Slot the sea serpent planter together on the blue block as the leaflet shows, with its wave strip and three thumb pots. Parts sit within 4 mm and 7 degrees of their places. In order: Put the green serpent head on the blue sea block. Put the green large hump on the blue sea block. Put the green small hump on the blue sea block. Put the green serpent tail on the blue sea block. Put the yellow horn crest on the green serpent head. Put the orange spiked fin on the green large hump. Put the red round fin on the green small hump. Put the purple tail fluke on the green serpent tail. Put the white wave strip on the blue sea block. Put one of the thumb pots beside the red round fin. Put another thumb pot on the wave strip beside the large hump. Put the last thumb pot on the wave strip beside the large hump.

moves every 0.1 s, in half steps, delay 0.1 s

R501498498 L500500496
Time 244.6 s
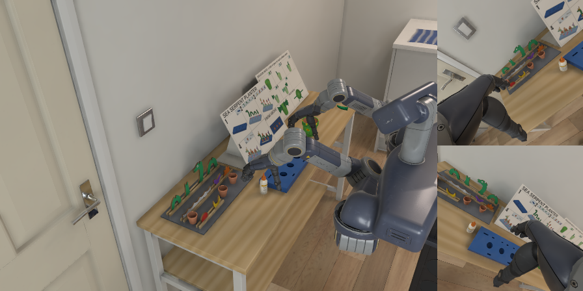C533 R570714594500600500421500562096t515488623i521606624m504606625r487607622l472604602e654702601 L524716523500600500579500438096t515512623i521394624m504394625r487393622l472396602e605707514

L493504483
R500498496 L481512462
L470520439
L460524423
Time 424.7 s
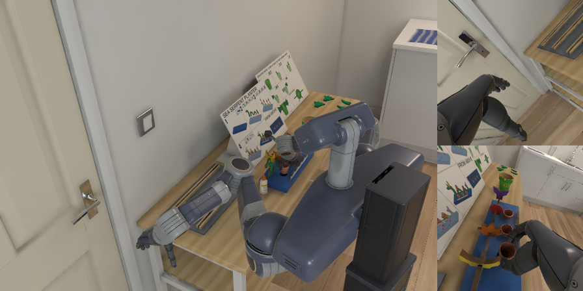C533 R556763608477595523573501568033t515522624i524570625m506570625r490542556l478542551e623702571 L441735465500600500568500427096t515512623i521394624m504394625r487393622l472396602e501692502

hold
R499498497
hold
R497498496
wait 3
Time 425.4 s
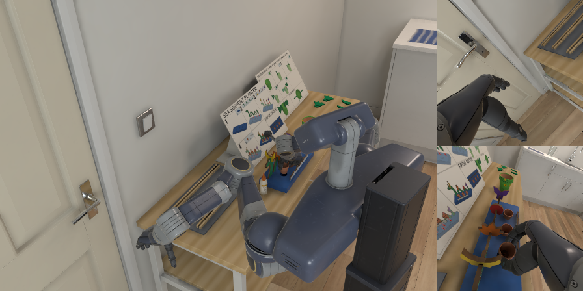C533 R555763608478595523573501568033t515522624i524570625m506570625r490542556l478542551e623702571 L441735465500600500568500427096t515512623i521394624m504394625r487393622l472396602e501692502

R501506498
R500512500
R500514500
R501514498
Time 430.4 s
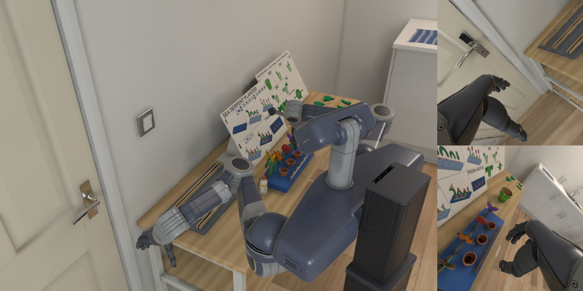C533 R569734607500600500553500585045t515517625i524576626m506576625r490540566l478539559e631687566 L441735465500600500568500427096t515512623i521394624m504394625r487393622l472396602e501692502

hold
hold
hold
hold
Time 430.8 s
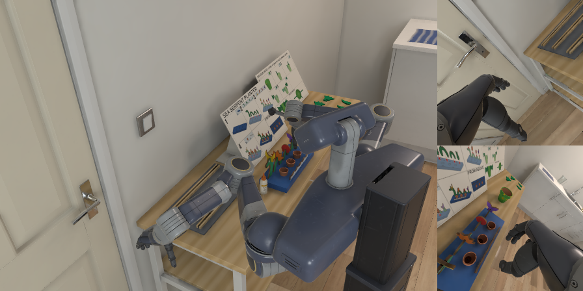C533 R569734607500600500553500585045t515517625i524576626m506576625r490540566l478539559e631687566 L441735465500600500568500427096t515512623i521394624m504394625r487393622l472396602e501692502

done
